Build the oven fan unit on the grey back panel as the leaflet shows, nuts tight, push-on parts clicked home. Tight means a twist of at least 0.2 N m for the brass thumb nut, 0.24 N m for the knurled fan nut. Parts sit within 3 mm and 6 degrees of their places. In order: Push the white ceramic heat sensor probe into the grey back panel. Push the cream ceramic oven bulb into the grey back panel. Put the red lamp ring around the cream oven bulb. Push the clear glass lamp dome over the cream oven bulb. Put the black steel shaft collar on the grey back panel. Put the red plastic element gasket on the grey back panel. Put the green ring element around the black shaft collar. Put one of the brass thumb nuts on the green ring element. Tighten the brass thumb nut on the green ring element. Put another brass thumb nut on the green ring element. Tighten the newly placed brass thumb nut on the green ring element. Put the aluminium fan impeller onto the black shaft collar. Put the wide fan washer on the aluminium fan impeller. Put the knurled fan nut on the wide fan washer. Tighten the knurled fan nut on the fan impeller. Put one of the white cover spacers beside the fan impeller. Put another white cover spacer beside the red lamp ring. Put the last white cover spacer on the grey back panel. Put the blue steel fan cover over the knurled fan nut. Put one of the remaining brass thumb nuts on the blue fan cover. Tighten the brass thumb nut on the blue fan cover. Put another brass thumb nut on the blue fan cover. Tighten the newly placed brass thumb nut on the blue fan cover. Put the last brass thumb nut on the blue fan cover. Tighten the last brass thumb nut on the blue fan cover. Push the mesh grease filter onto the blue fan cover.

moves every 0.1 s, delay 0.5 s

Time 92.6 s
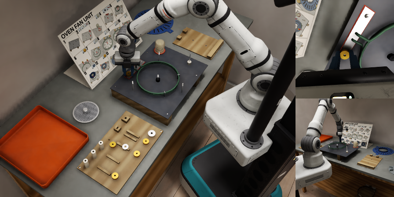C552 R480771496500600500598500479023e550654474

R499501499500556500500
R499501499500552500500
R499501499500535500500
hold
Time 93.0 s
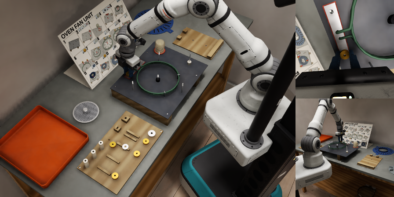C552 R480771496500600500556500417023e550654474

hold
hold
R499501499500500500510
R499501499500495500508
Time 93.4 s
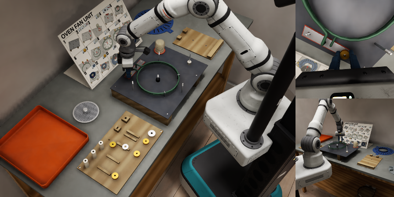C552 R480771496500600500491500400023e550654474

R499501499500476500500
R500501500500455500500
R500500500500443500500
R500499500500440500500
R500500500500439500500
R500500500500439500500
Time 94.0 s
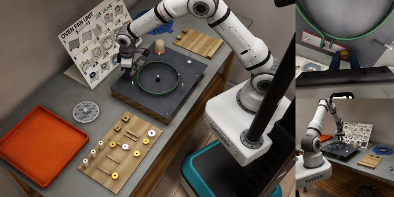C552 R480771496500600500503500400031e550654474

R501500500500440500500
R500499500500440500500
R500499500500440500500
R500500500500440500500
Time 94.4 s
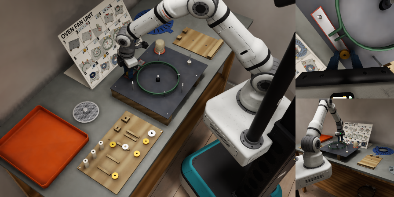C552 R480771496500600500574500433031e550654474

R500500500500439500500
R500500500500439499500
R500500500500440499500
R500500500500440500500
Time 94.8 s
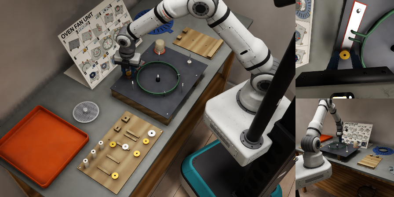C552 R480771496500600500600500510031e550654474

R500500500500440500500
R501499500500439500500
R500500500500439500500
R500500500500440500500
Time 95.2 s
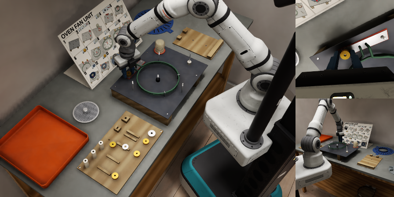C552 R480771496500600500560500580031e550654474

R500500500500440500500
R500500499500440500500
R500499500500439500500
R501500500500440500500
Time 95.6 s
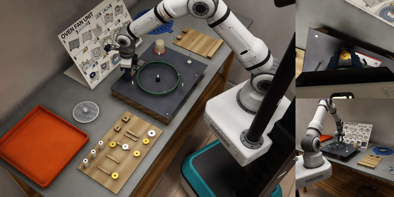C552 R480771496500600500491500600031e550654474

R500500500500440500500
R500500500500440500500
R500499500500439500500
R500499500500439500500
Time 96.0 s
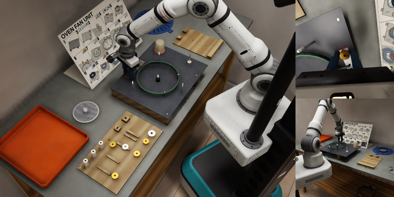C552 R480771496500600500414500552031e550654474

R500500500500440500500
R500500500500444500500
R500500500500463500500
R500499500500484500500
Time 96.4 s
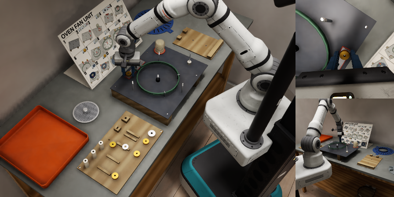C552 R480771496500600500402500482031e550654474

hold
R500500500
hold
hold
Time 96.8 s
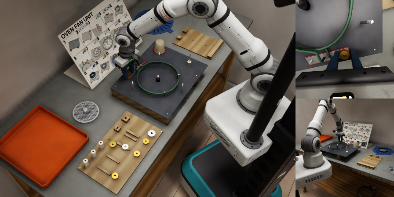C552 R480771496500600500444500417031e550654474

hold
hold
R501500501
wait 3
R500499499500500500469
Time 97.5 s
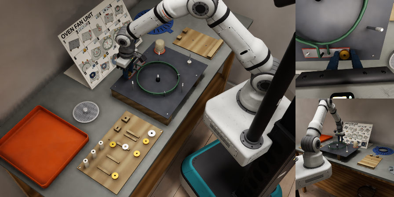C552 R480771496500600500449500414031e550654474

R500499500500505500500
R500500500500524500500
R500500500500545500500
R500500500500557500500
R500500500500560500500
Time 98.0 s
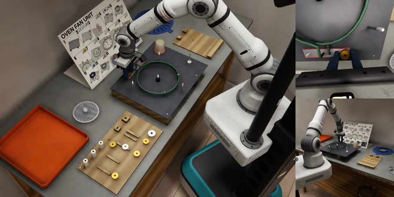C552 R480771496500600500449500414031e550654474

R500500500500561500500
R500500500500561500500
R500500500500560500500
R500500500500560500500
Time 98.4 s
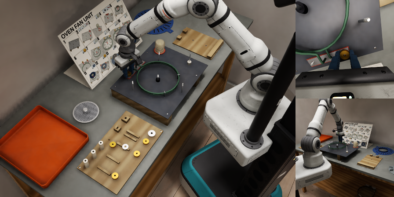C552 R480771496500600500414500449025e550654474

R500500500501561500500
R500500500501561500500
R500500500500560500500
R500500500500560500500
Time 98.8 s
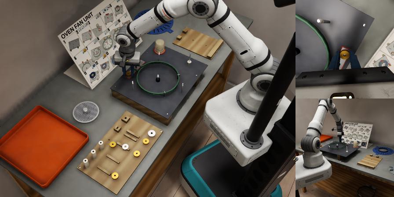C552 R480771496500600500408500539025e550654474

R500500500500560500500
R500500500500561500500
R500500500500561500500
R500500500500561500500
